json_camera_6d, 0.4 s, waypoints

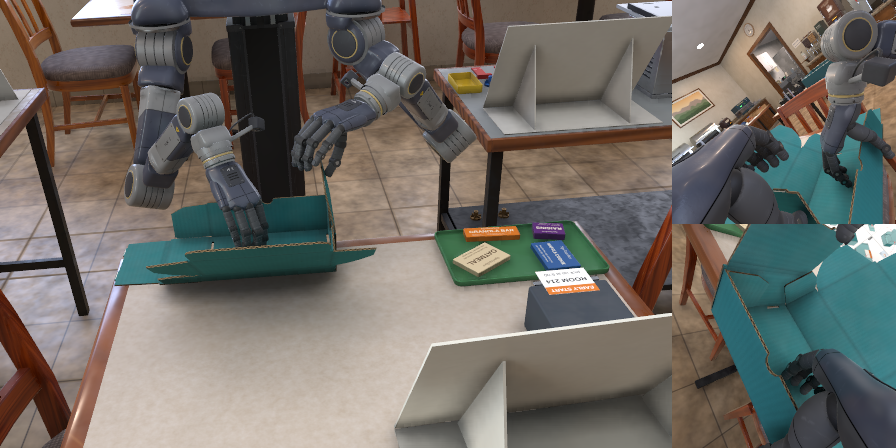R -169 16 1296, -1 84 54, 60 44 -67, 79, tips 16 -1 125, 21 93 125, 4 93 125, -13 88 122, -27 90 109. L -38 -105 1226, -35 92 16, 68 14 72, 60, tips 14 -10 124, 21 -85 125, 4 -84 125, -12 -85 122, -28 -87 110. Base. Camera 1428, -4 -87 -50
{"right": {"position": [-0.169, 0.016, 1.296], "rotation": [0.798, -0.321, 0.510, 0.602, 0.437, -0.668], "gripper": 0.079, "thumb": [0.016, -0.001, 0.125], "index": [0.021, 0.093, 0.125], "middle": [0.004, 0.093, 0.125], "ring": [-0.013, 0.088, 0.122], "little": [-0.027, 0.090, 0.109]}, "left": {"position": [-0.038, -0.105, 1.226], "rotation": [-0.639, -0.361, 0.679, 0.683, 0.140, 0.717], "gripper": 0.060, "thumb": [0.014, -0.010, 0.124], "index": [0.021, -0.085, 0.125], "middle": [0.004, -0.084, 0.125], "ring": [-0.012, -0.085, 0.122], "little": [-0.028, -0.087, 0.110]}, "base": [0.000, 0.000, 0.000]}

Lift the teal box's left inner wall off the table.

{"right": {"position": [-0.171, 0.023, 1.301], "rotation": [0.798, -0.326, 0.507, 0.602, 0.464, -0.649], "gripper": 0.078, "thumb": [0.015, 0.000, 0.125], "index": [0.020, 0.093, 0.125], "middle": [0.004, 0.092, 0.126], "ring": [-0.013, 0.089, 0.122], "little": [-0.027, 0.090, 0.109]}, "left": {"position": [-0.028, -0.113, 1.260], "rotation": [-0.661, -0.362, 0.657, 0.680, 0.083, 0.729], "gripper": 0.084, "thumb": [0.016, 0.004, 0.124], "index": [0.021, -0.095, 0.125], "middle": [0.004, -0.094, 0.125], "ring": [-0.012, -0.095, 0.122], "little": [-0.028, -0.096, 0.107]}, "base": [0.000, 0.000, 0.000]}
